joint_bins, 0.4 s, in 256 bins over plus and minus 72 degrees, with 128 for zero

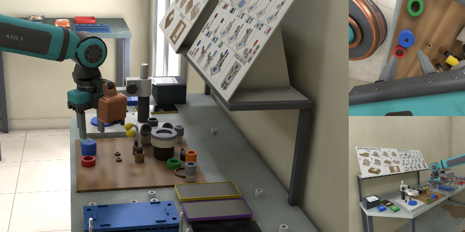R joints -2 -14 120 0 71 77, 516 16 97, 4 0 -100, 97 26 4, 49. Camera 51 -1216 637, 47 81 -35, 87 -49 4

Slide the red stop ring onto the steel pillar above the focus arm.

131 128 133 128 125 128 113
